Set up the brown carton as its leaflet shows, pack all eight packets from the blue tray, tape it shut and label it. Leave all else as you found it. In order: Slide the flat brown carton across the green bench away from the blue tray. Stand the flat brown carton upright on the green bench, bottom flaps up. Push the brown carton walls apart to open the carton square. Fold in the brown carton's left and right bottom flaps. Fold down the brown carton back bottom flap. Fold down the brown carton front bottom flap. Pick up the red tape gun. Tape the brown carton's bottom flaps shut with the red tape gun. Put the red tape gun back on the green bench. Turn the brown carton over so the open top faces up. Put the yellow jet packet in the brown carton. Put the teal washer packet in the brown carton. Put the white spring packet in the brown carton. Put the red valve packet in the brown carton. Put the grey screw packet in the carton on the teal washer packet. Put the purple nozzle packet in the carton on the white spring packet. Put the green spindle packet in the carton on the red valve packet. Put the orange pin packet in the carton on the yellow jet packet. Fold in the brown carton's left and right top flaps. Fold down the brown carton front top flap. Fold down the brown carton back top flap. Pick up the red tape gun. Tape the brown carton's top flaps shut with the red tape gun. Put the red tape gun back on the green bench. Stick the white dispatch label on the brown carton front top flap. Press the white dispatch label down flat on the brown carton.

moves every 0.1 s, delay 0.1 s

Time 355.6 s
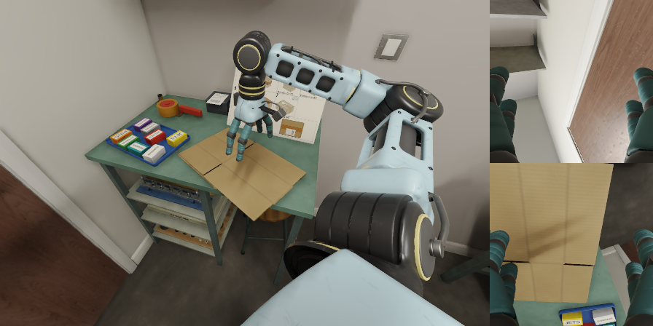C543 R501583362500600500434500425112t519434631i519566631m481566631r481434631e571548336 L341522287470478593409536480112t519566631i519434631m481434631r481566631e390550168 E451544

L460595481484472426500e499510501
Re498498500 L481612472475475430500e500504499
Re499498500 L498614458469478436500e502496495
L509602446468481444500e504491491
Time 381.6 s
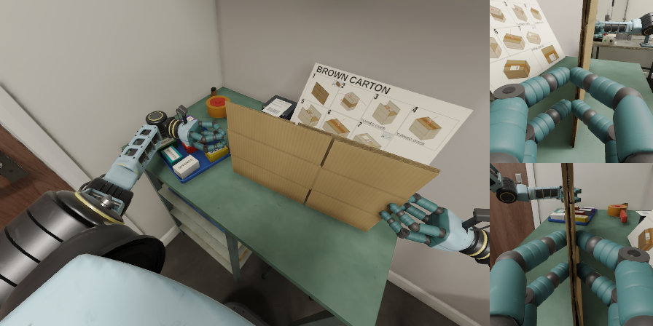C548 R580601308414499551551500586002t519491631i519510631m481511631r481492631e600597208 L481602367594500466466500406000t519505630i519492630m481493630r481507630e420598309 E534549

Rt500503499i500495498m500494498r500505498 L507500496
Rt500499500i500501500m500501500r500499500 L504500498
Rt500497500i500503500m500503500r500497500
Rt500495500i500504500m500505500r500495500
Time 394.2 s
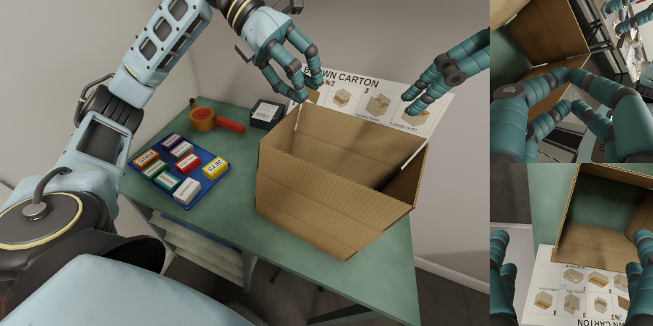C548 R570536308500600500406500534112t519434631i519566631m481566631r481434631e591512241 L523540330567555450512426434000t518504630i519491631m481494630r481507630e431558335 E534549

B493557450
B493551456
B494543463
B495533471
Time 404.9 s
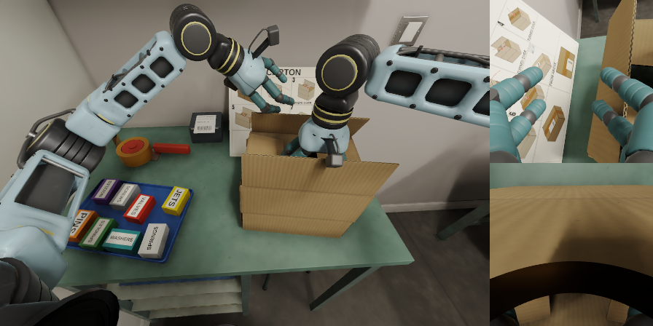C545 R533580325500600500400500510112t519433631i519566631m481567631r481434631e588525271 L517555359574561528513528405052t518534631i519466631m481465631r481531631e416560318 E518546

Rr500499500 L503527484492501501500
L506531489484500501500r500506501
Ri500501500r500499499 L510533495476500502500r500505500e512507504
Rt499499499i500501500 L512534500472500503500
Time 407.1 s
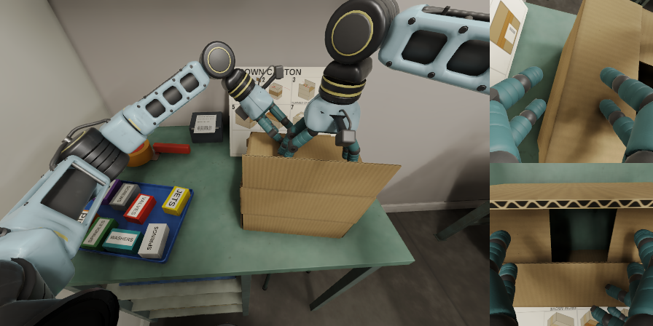C545 R533564324500600500400500510112t518435631i519566631m481567631r481434631e585518269 L522575356570570491512477403052t518534631i519466631m481466631r481538632e426566320 E518546

R496447470e498478485 Lr500495501
R493466454i500500501e509483480 Lr500495500
R492487445e517489478 Lr500494500
R492503443e520494480
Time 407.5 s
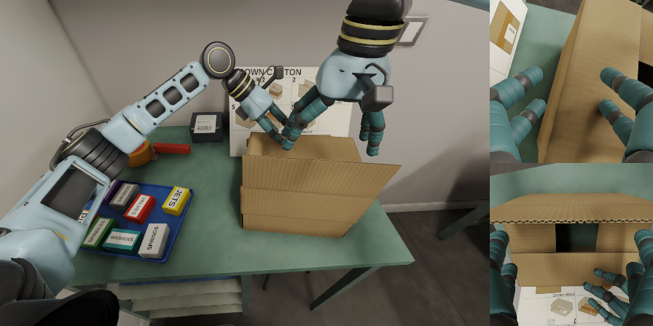C545 R531550313500600501400500510112t518434631i519567631m481566631r481434631e587512263 L522575356570570491512476404052t518534631i519466631m481466631r481537631e426566320 E518546

R494517454e519500486 Lr500493500
R496530471e515506494
R499531490
R502522506 Lr500493501
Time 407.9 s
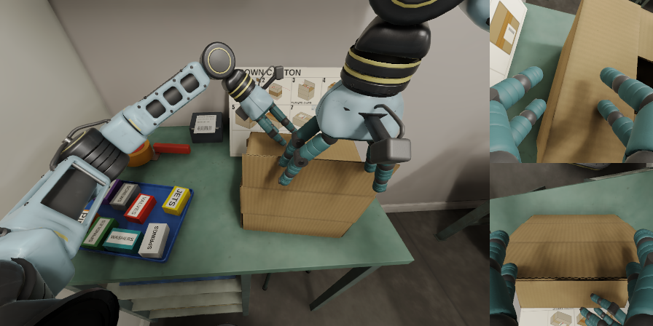C545 R529557302500600501400500510112t518434631i519566631m481566631r481434631e592513260 L522575356570570491512477403052t518534631i519466631m481466631r481536631e426566321 E518546

R503512517
R504508525
R504510528 Lr500492501
R504515528 Lr500493500
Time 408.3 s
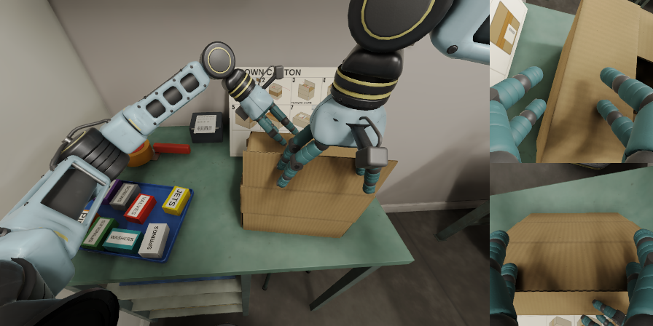C545 R529561308500600500400500510112t518434631i519566631m481566631r481434631e591515263 L522575356571570492512477404052t518534631i519466631m481466631r481533631e426566321 E518546

R504519526
R503524523m500499500e495509510
R503526521e496509509 Lr500500501
R503528519m500497501e496510509 Lr500502502
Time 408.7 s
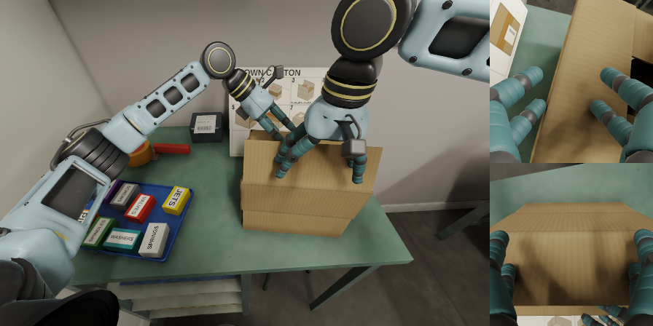C545 R530567316500600500400500510112t518434631i519566631m481569630r481432630e589518267 L522575357571570492512477403052t518534631i519466631m481466631r481528630e426566321 E518546

R502530517m500496501e498512509 Lr500503502
R502533514r500503502e499514509 Lr500504502
R502530510m500495502r500504502e499512508 Lr500504502
R502520506m500495502
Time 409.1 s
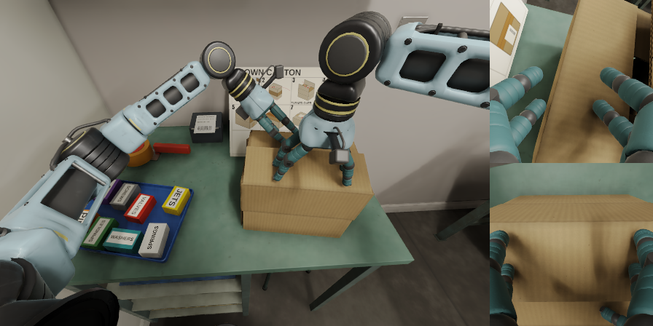C545 R531575320500600500400500510112t518434631i519566631m481568630r481431630e588522270 L522575356571570492512477404052t518534631i519466631m481466631r481531631e426566321 E518546

Rm500494502r500505502 Lr500504502
Rt500501500i500499500r500505502
Rm500495502 Lr500506501
Rm500495502r500506502 Lr500507501
Ri500498500 Lr500507501
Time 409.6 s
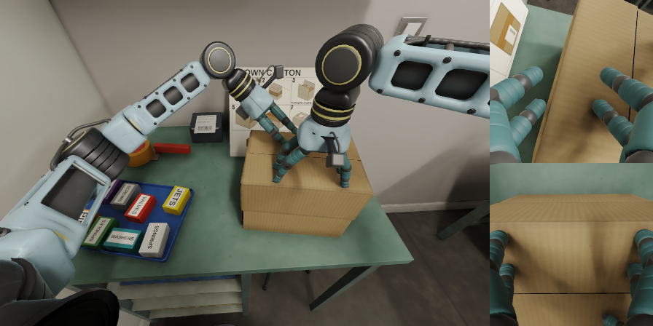C545 R531576321500600500400500510112t519433631i519567630m481567630r481432630e588522271 L522575357571570492512477403052t518534631i519466631m481466631r481531631e426566321 E518546

Rm500494503r500507502 Lr500508501
hold
Rm500493503r500507503 Lr500508502
R501505501t499502500i500497501r500507503 L503506500r500509502
R501497499i500497502 L505498502
R501486495m500492503r500508503 L507490504r500510502
R500478491t499502501 L508482508r500508501
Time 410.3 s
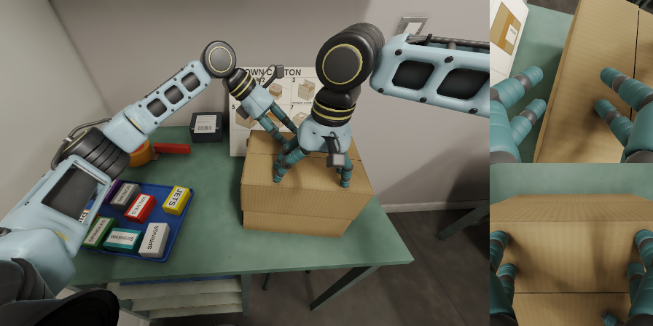C545 R531575320500600500400500510112t518435631i519566631m481567631r481434631e588522269 L523574357570571492512477403052t518534631i519466631m481466631r481538632e427565321 E518546

R500472485t500500501i500499501 L505475511
R504465483t500499500i500501499 L496467511r500500499
R508457484e504484486 L488457511r500497499
R512450486m500500499r500499500e503482485 L481450510r500496499
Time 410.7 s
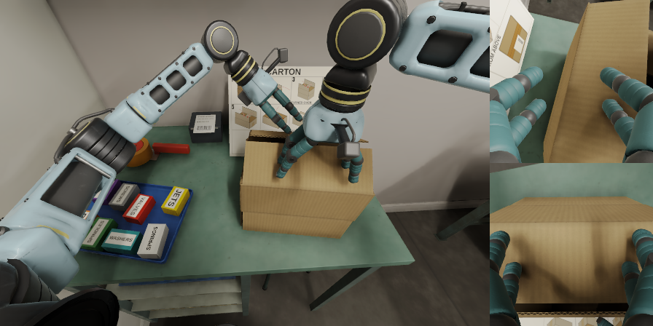C545 R531564316500600500400500510112t518434631i519565631m481561633r481439633e589518265 L522564360570571493512478403052t518534631i519466631m481466631r481540632e430560322 E518546

R513450488i500501500m500504498r500496498e501483486 L478449510502501500500t500502500i500498500m500498500
R510463491m500505498r500495498 L476457510509509503500r500497500
L474468509517518506500r500498500
Rm500503499 L471477509524526509500
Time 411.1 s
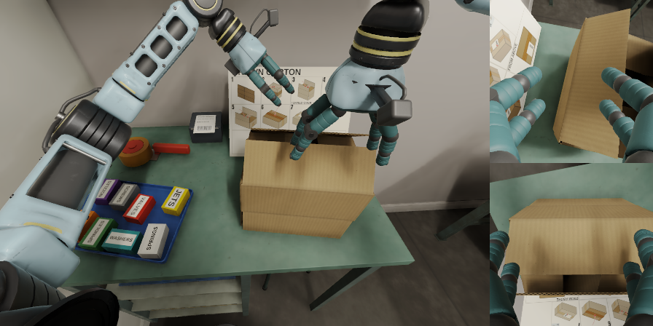C545 R535551313500600500400500510112t518434631i519566631m481564631r481435632e589513262 L514550364568573493505486401055t518536631i519464631m481464631r481537631e432551323 E518546

L469482509527530510500
L468485509528532511500
L467488509528533511500
L467491509527534512500
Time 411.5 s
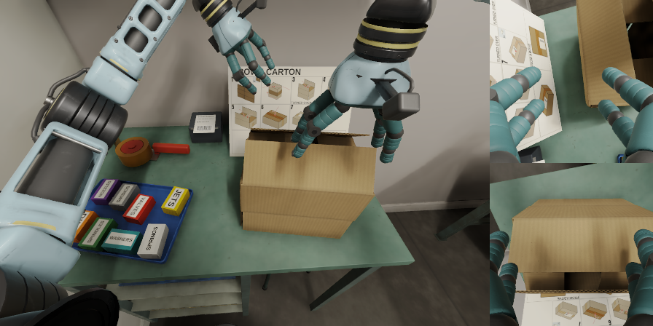C545 R535551313500600500400500510112t518434631i519566631m481566631r481435631e589513261 L504545368557582495471515406056t518536631i519464631m481464631r481537631e433544322 E518546

L467494509525535512500
L467496509523536513500
L468499510522537513500e501482497
L468502510521538514500e497480495
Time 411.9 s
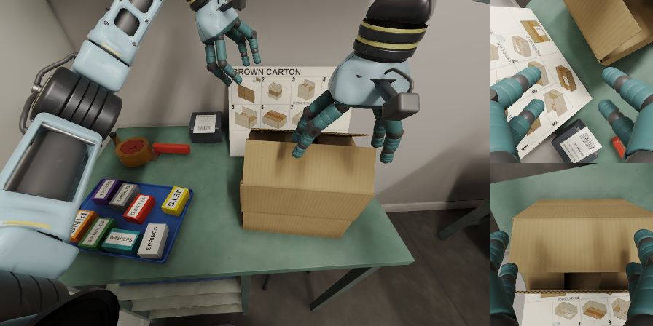C545 R535551313500600500400500510112t518434631i519566631m481566631r481435631e589513261 L493543371545590498434531431056t518536631i519464631m481464631r481537631e433539321 E518546

L467504510519539514500
L466507509517539514500e495486495
L466509509516539514500e495489497
L466513510514540515500e495493497
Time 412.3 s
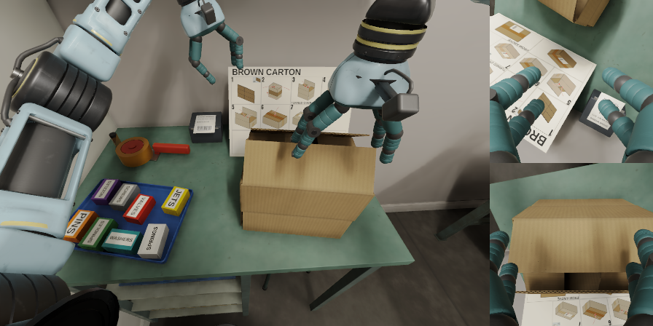C545 R535551313500600500400500510112t518434631i519566631m481566631r481435631e589513262 L482545375530595500408529473056t518536631i519464631m481464631r481537631e431534320 E518546

L466515510513540515500e494497498
L466518510511541515500e493497498
L466521509509541515500e491499498
L466524509507541516500
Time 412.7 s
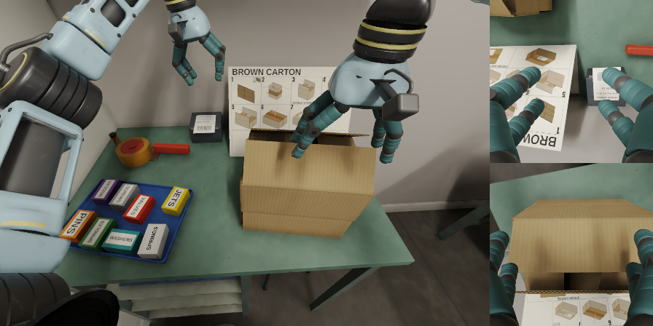C545 R535551313500600500400500510112t518434631i519566631m481566631r481435631e589513261 L470551379515599503403514520056t518536631i519464631m481464631r481537631e428533319 E518546

L466526510505541516500
L466530510503542516500
L465533510501542516500
L465537510499542516500
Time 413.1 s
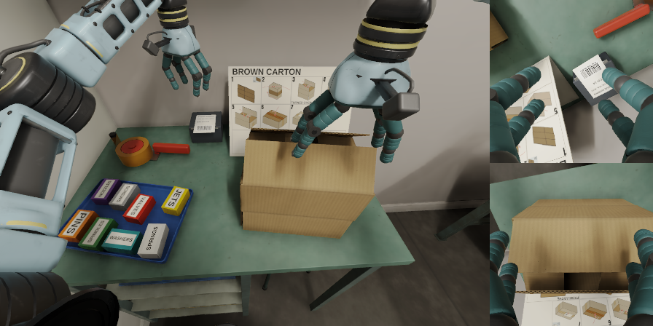C545 R535551313500600500400500510112t518434631i519566631m481566631r481435631e589513261 L458561383499600504422497563056t518536631i519464631m481464631r481537631e424535318 E518546

L465539510497541516500
L465543511495541516500
L464546511494541516500
L464551511492541516500e495517502
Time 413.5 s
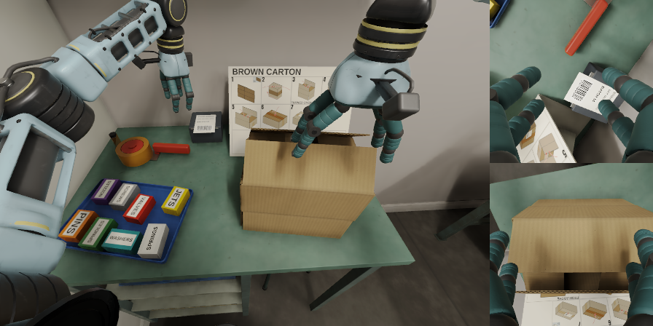C545 R535551313500600500400500510112t518434631i519566631m481566631r481435631e589513261 L446575387483599504460490591056t518536631i519464631m481464631r481537631e422541319 E518546

L465553510491540516500e496516502
L468550509490536514500
L473543507491530512500
L483528504494519508500
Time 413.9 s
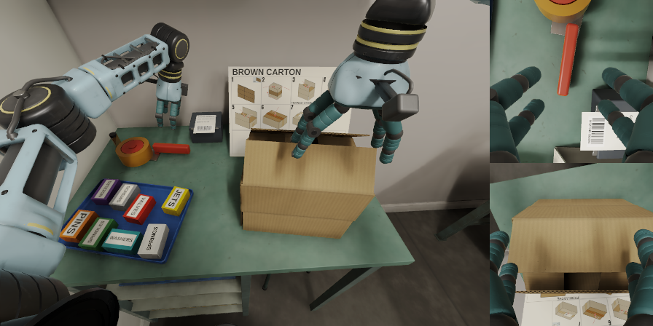C545 R535551313500600500400500510112t518434631i519566631m481566631r481435631e589513261 L435591391469595503502497600056t518536631i519464631m481464631r481537631e420546319 E518546

L492514501497510504500
hold
hold
hold
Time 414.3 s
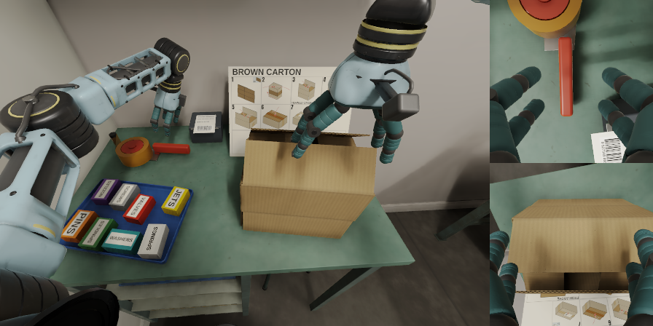C545 R535551313500600500400500510112t518434631i519566631m481566631r481435631e589513261 L433595391466594503511500599056t518536631i519464631m481464631r481537631e420547319 E518546

hold
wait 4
L493514497501499500500
L486528497
R501500499 L480541496500498500500
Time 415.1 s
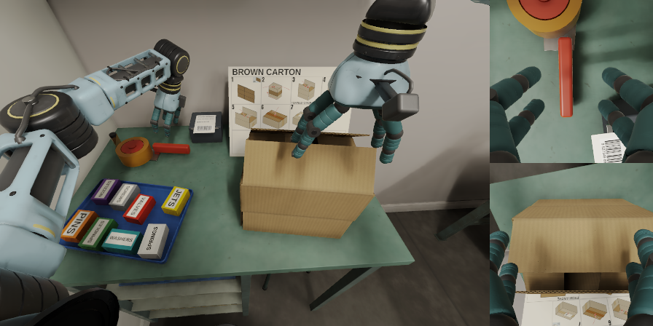C545 R535551313500600500400500510112t518434631i519566631m481566631r481435631e589513262 L431599391466594504510500600056t518536631i519464631m481464631r481537631e418549319 E518546

L479543496500498500500
L481540497
L485534498
L488530498
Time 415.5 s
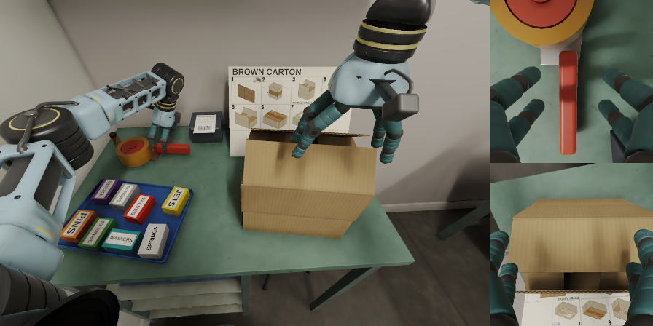C545 R535551313500600500400500510112t518434631i519566631m481566631r481435631e590513261 L425612391466594503508500600056t518536631i519464631m481464631r481537631e416554317 E518546

R501499498 L490527499
L493519499
hold
hold
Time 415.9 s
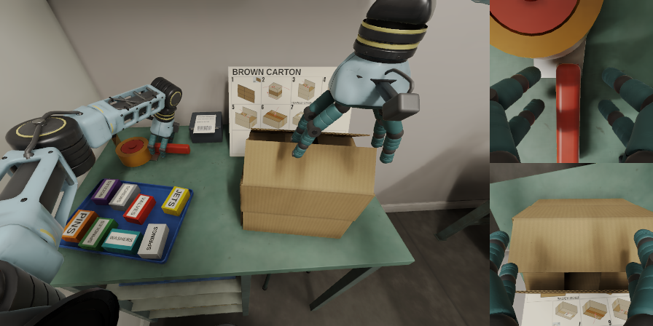C545 R535551313500600500400500510112t518434631i519566631m481566631r481435631e589513261 L422620391466594503508500600056t518536631i519464631m481464631r481537631e415557317 E518546

Lt500495500i500505500m500505500r500495500
hold
Lt500495500i500505500m500505500r500495500
Lt500495500i500505500m500505500r500495500
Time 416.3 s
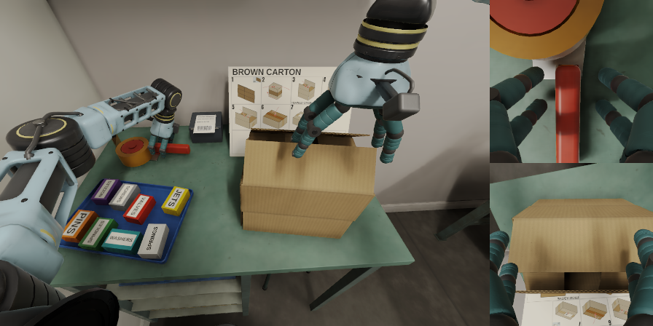C545 R535551313500600500400500510112t518434631i519566631m481566631r481435631e589513261 L422620391466594503508500600047t518532631i519468631m481468631r481532631e415557317 E518546

Lt500495500i500505500m500505500r500495500
Lt500494500i500505500m500505500r500495500
Lt500494500i500505500m500506500r500494500
Lt500494500i500505500m500506500r500494500
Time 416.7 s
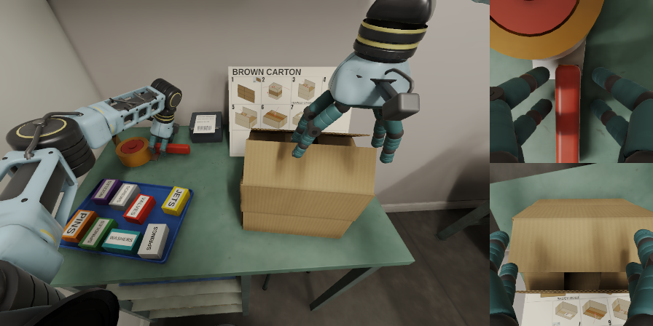C545 R535551313500600500400500510112t518434631i519566631m481566631r481435631e589513261 L422620391466594503508500600035t518525631i519473631m481474631r481527631e415557317 E518546

Lt500494500i500505500m500506500r500494500
Lt500494500i500505500m500506500r500494500
Lt500494500i500505500m500506500r500494500
Lt500494500i500505500m500506500r500494500
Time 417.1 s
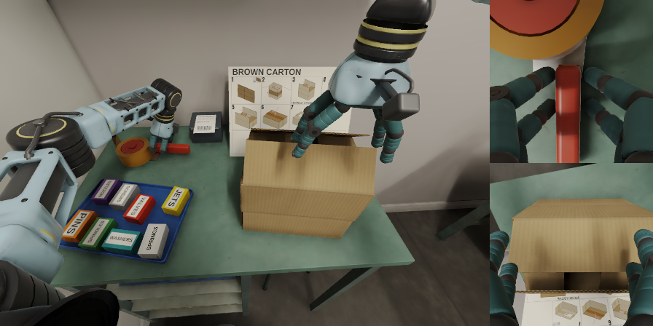C545 R535551313500600500400500510112t518434631i519566631m481566631r481435631e589513261 L422620391466594503508500600022t518517631i519479631m481480632r481520631e415557317 E518546

Lt500494500i500505500m500500499r500494500
Lt500499500i500501500r500494500
Lt500492497i500510496m500512496r500490496
Lt500480490i500530485m500533485r500473486
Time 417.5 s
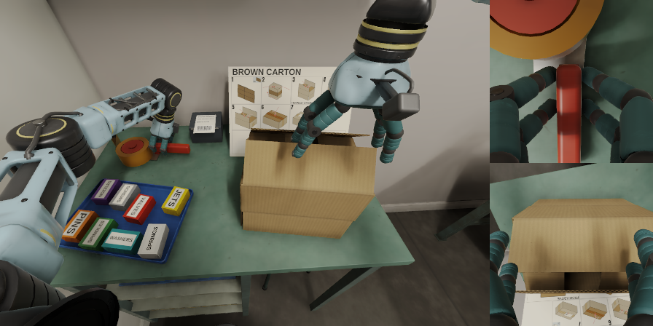C545 R535551313500600500400500510112t518434631i519566631m481566631r481435631e589513261 L422620391466594503508500600018t518515632i519480632m481480631r481515632e415557317 E518546

Lt500470482i500544470m500545470r500460471
Lt500468479i500546466m500547465r500457466
hold
hold
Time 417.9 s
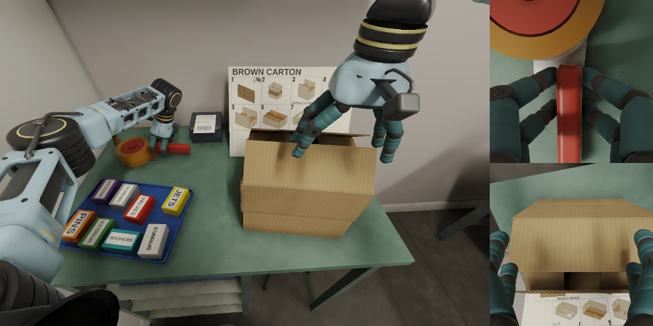C545 R535551313500600500400500510112t518434631i519566631m481566631r481435631e589513261 L422620391466594503508500600015t518513631i519482631m481483631r481514631e415557317 E518546

hold
hold
L501498497
hold
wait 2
